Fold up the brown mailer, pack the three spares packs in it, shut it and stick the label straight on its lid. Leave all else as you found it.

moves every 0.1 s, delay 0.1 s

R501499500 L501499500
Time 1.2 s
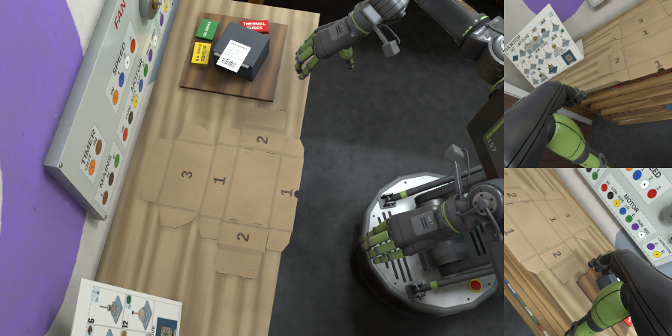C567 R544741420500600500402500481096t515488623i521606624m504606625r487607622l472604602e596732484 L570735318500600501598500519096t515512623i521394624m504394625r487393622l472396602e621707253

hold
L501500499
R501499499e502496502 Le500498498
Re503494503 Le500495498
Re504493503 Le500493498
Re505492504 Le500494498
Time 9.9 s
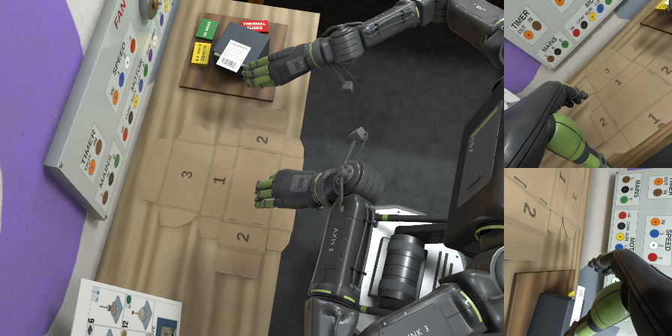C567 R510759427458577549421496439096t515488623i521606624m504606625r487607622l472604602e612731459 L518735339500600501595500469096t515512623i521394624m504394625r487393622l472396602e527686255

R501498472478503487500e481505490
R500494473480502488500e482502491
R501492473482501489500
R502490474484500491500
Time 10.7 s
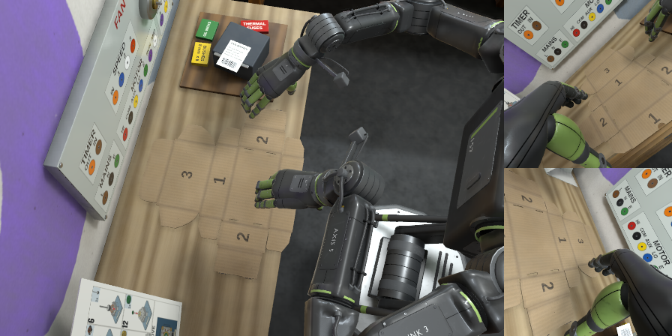C567 R512755404488599503417492445096t515488623i521606624m504606625r487607622l472604602e600732453 L518735339500600501595500469096t515512623i521394624m504394625r487393622l472396602e527686255

R502493491494499497500
R502495494496499498500
hold
hold
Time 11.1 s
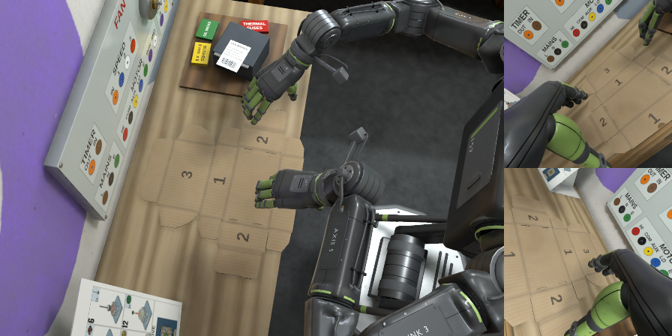C567 R513753400493600495417491444096t515488623i521606624m504606625r487607622l472604602e598732452 L518735339500600501595500469096t515512623i521394624m504394625r487393622l472396602e527686255

hold
hold
hold
R502499500
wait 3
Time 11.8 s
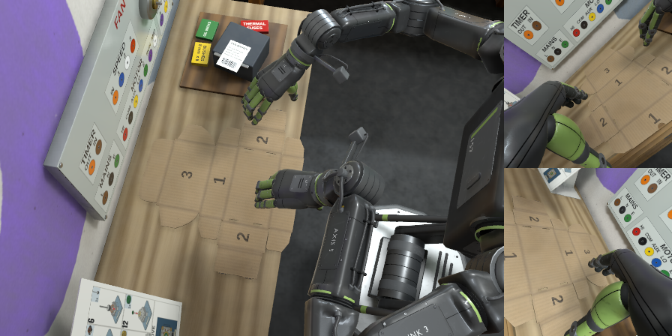C567 R513753401493600495417491444096t515488623i521606624m504606625r487607622l472604602e598732452 L518735339500600501595500469096t515512623i521394624m504394625r487393622l472396602e527686255

Lt509495502i500496498m500499500
Lt540471500i501488494m500489498r500496499l500499499
Lt558440485i504472483m500473493r498485494l497496497
Lt545417464i505465474m500466486r497477489l493488491
Lt503415454i505473477m500473485r496475484l490483485
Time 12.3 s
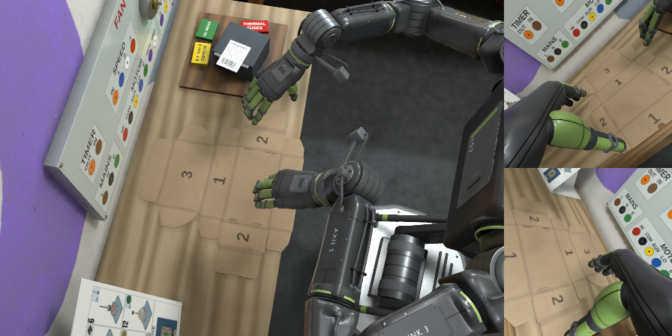C567 R513753401493600495417491444096t515488623i521606624m504606625r487607622l472604602e598732452 L518735339501600501595500469080t569469617i523376615m504373621r486382618l471395602e527686255

Lt481443466i502488487m500485489l491485485
Lt483476486m501491492r498491493l494490488
Lt490493497i500502501m501497496l497496494
Lt498499500i499520510m500512507r500505504l499498498
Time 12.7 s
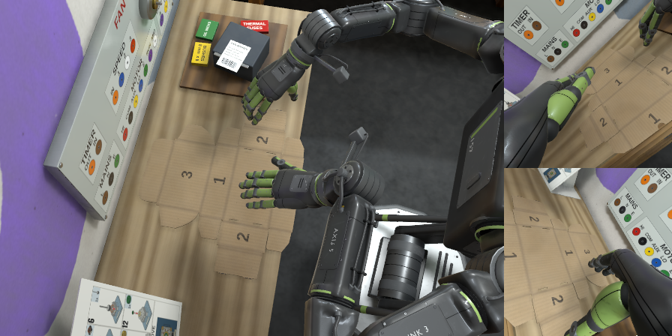C567 R513753401493600495417491444096t515488623i521606624m504606625r487607622l472604602e598732452 L518735339500600501595500469029t562399576i526360602m504350606r483361603l461379588e527686255

Lt502503502i498543510m500538514r502525512l502511507
Lt501503503i497548501m500550506r503546508l505531511
Lt503503502i498533493m500543498r503548498l506542505
Lt504503501m500527493r502532491l505535494
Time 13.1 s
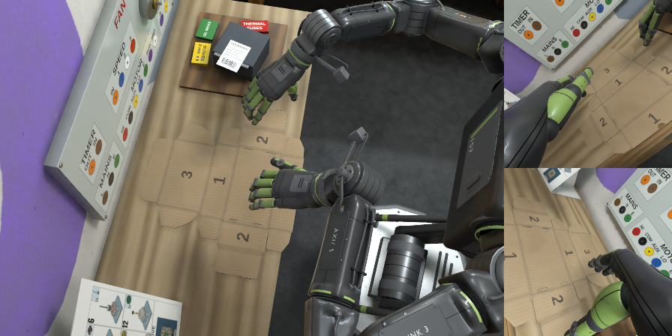C567 R513753401493600495417491444096t515488623i521606624m504606625r487607622l472604602e598732452 L518735339500600501595500469000t561401578i523410611m505397617r485400615l465403599e527686255

Lt503503501i500505497r501514493l502519493
Li500503498
Ll501503499
Rt509505502i500504498m500501500 Lt500501501i500501499
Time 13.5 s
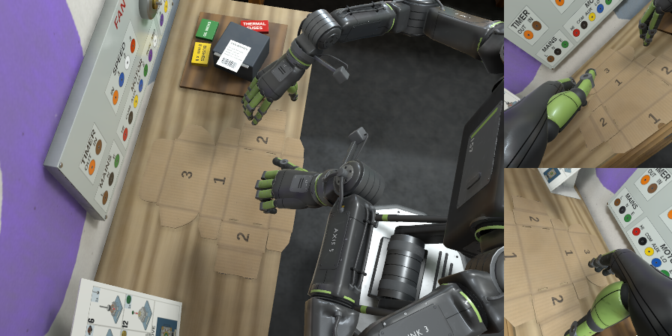C567 R513753401493600495417491444096t515488623i521606624m504606625r487607622l472604602e598732452 L518735339500600501595500469000t564404579i523419606m505416612r487421606l468430592e527686255

Rt540530500i501512494m500511498r500505499l500501499 Ll500501499
Rt558560485i504528483m500526493r498515494l497504497
Rt545582464i505535474m500534486r497523488l493512491
Rt503584454i505527477m500527485r496525484l490517485
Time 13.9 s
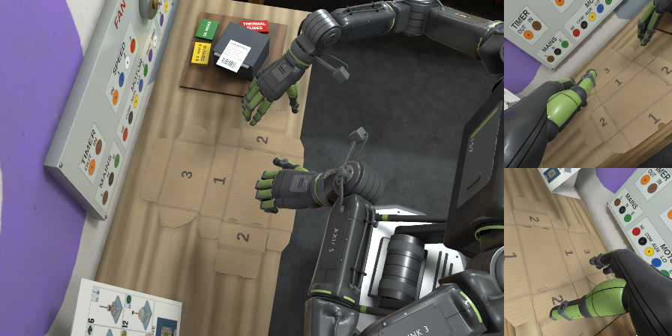C567 R513753401493600495417491444079t568531617i523624615m504627621r486618618l471605602e598732452 L518735339500600501595500469000t564405580i523420605m505416612r487422606l468431591e527686255

Rt482557466i502512487m501515489r497516489l491515485
Rt479528484i501505494m501510491r498512490
Rt489508497m500507493r499508492
Rt495503499
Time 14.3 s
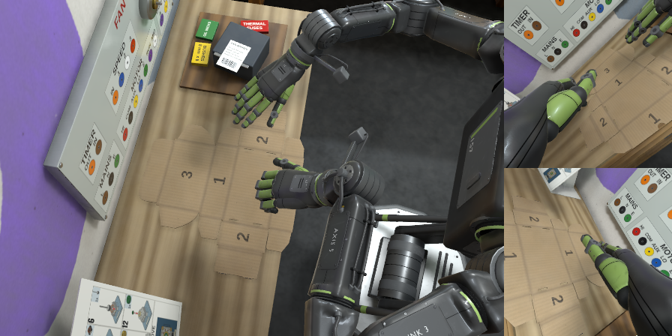C567 R513753401493600495417491444028t560602575i526640601m505650605r483641602l461620589e598732452 L518735339500600501595500469000t564405580i523420605m505416612r487422606l468431591e527686255

R503503501 L499506498500503500500
R506510502t498501500 L495516496500507501500
R511521504 L489531493501513502500
R516531506 L484544490502519502500
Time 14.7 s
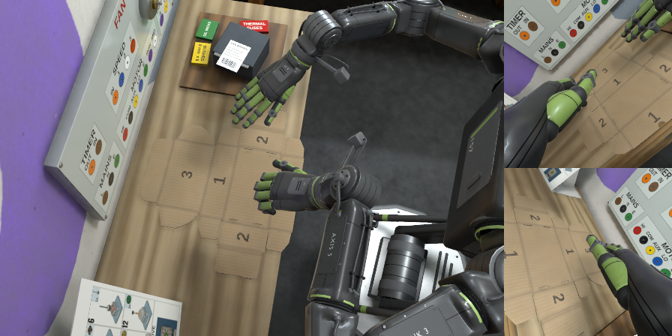C567 R515756401493600495417491444028t556604574i526640601m504653602r482645598l461620589e602734453 L516740338500600501593501462000t564405580i523420605m505416611r487422606l468431591e530690250

R519538509 L479555487502523503500e520524470
R521542510 L476561486503526503500
R520542510500501500500t501500500 L475560487503526503500
R519539509 L476555487503523503500
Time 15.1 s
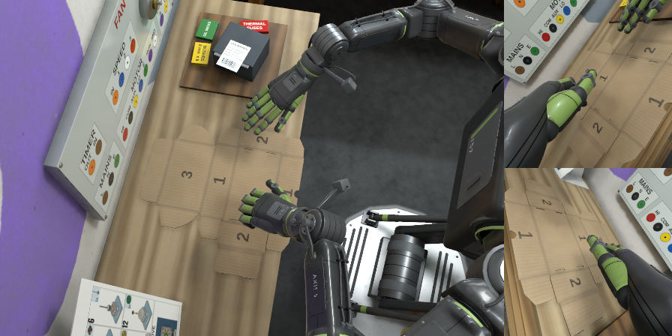C567 R523773405493600495417491444028t555604575i526640601m504653602r482645598l461620589e614739454 L507764333497600503574504433000t564405580i523420605m505416611r487422606l468431591e537700240

R515529507t499500500 L481542490503518503500
R510519505t497501500 L487528493503512502500
R505509502t499500500 L493514497502506501500
Rt499501500
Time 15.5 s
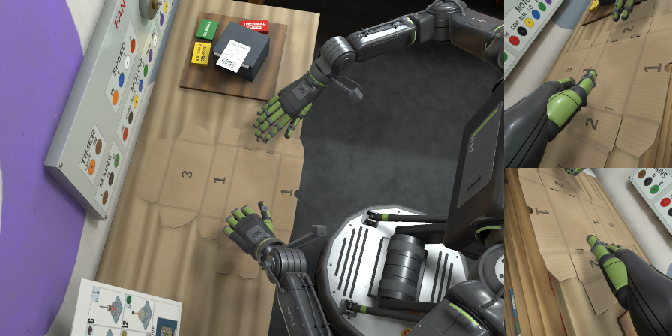C567 R528785408493600495417491445027t555604575i526640601m504653602r482645598l461620589e620741454 L499781329495600507556509418000t564405580i523420605m505416611r487422606l468431591e537703240

Rt501500500
R501499500 L501499500
hold
hold
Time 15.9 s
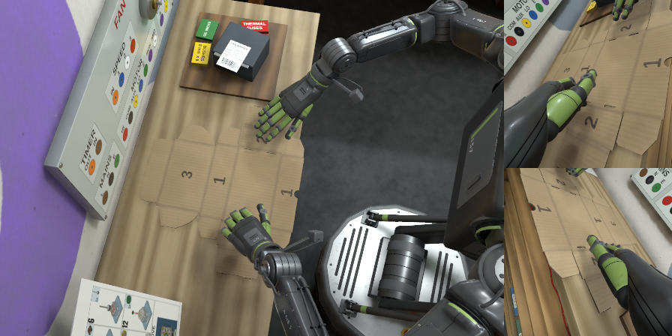C567 R528785408493600495417491445028t556604574i526640601m504653602r482645598l461620588e620741454 L499781329495600508555509417000t564405580i523420605m505416611r487422606l468431591e537703240

Rt501500500 L501498500
hold
Rt501500500 L502498500
Rt499500500
Rt499500500
Rt499500500
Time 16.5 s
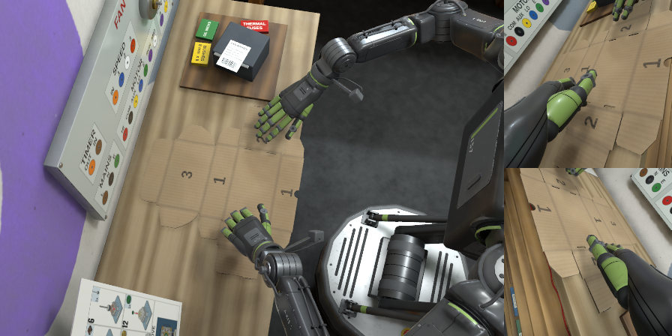C567 R528785408493600495417491445028t556604574i526640601m504653602r482645598l461621588e620741454 L499781329495600508555509417000t564405580i523420605m505416611r487422606l468431591e537703240

Re500504497
Re502512490
Re503520484
Re503523480
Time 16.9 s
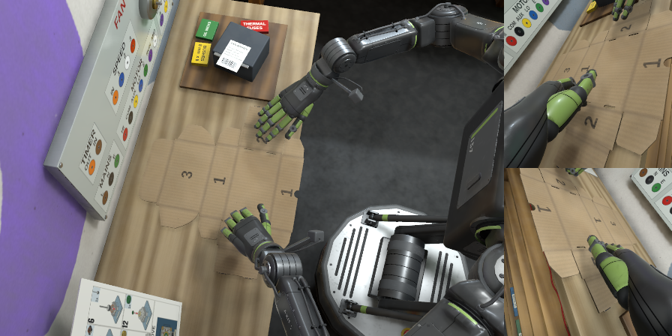C567 R528785408493600495417491445028t555604574i526640601m504653602r482645598l461621588e621745451 L499781329495600508555509417000t564405580i523420605m505416611r487422606l468431591e537703240

Re503523477
Re502522475
Re500521474
Re499515481
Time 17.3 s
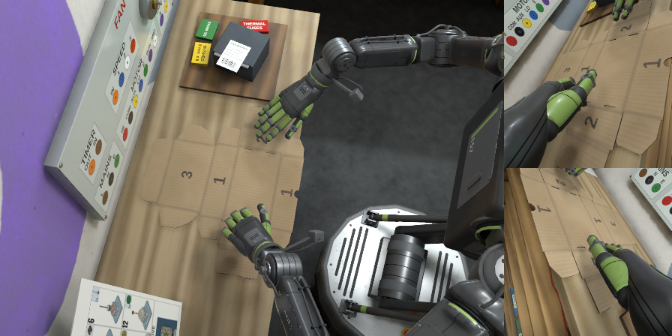C567 R528785408493600495417491445028t555604574i526640601m504653602r482645598l461621588e622755441 L499781329495600508555509417000t564405580i523420605m505416611r487422606l468431591e537703240

hold
hold
R501506500 L501505499
R501513500 L500512498
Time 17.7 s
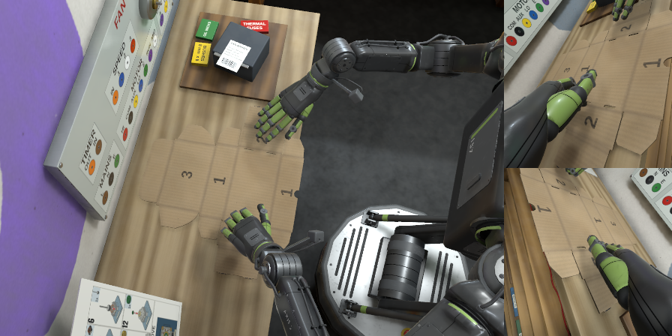C567 R528786408493600495417491445028t555604574i526640601m504653602r482645598l460621588e622757438 L499782329495600508555509417000t564405580i523420605m505416611r487422606l468431591e537703240

R501516500 L501515499
R500515500 L501514500
R500514500 L501512500
R501513500 L500510499e497503505
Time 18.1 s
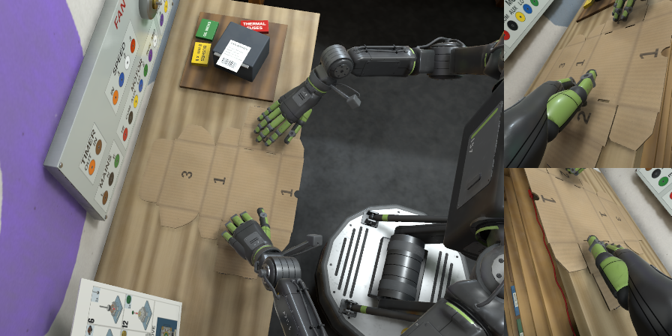C567 R528793408493600495417491445028t555604574i526640601m504653602r482645598l460621588e623758437 L499789328495600508555509417000t564405580i523420605m505416611r487422606l468431591e537707241

R501509500 L501507500
R502507500i500503496 L501503501
hold
Ri501502497
